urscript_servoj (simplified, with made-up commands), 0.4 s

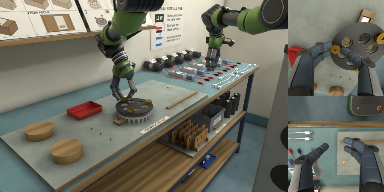R joints 32 -20 111 -34 -68 -121, 298 -424 156, 0 0 -100, -8 100 0, 36, tips 0 -27 146, 12 26 147, -12 26 147. L joints -25 27 42 21 -102 32, 481 -6 76, 3 0 -100, -99 -15 -3, 20, tips 0 19 144, 12 -18 146, -12 -19 146. Torso joints 834. Base. Camera -129 582 425, 60 -71 -38, -76 -65 0
right: servoj([0.5610, -0.3543, 1.9441, -0.5848, -1.1896, -2.1036])
right: rq_move(183)
right: set_thumb([0.000, -0.027, 0.146])
right: set_index([0.012, 0.026, 0.147])
right: set_middle([-0.012, 0.026, 0.147])
left: servoj([-0.4350, 0.4685, 0.7396, 0.3659, -1.7717, 0.5550])
left: rq_move(214)
left: set_thumb([0.000, 0.019, 0.144])
left: set_index([0.012, -0.018, 0.146])
left: set_middle([-0.012, -0.019, 0.146])
set_torso([0.834])
set_base([0.000, 0.000, 0.0000])

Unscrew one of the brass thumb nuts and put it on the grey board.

right: servoj([0.5616, -0.3550, 1.9450, -0.5842, -1.1892, -2.1041])
right: rq_move(182)
left: servoj([-0.5705, 0.5091, 0.6716, -0.2611, -1.8066, -0.3939])
left: rq_move(216)
left: set_index([0.012, -0.017, 0.146])
set_base([0.000, 0.000, 0.0001])
